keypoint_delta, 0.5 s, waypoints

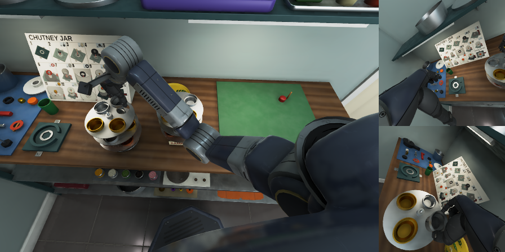R -248 441 395, 0 100 0, -79 0 62, 33, tips 15 13 124, 15 77 125, 6 45 63, -10 43 55, -22 42 51. L -510 262 207, 0 100 0, 38 0 -92, 96, tips 15 12 123, 21 -106 124, 4 -106 125, -13 -107 122, -28 -104 102. Base. Head -22 57. Camera 656, 0 84 54, 100 0 0

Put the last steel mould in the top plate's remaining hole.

R501506501487500509511500491t500513499i501488498m500500501r500500500l500500500 L500500500 B500500500
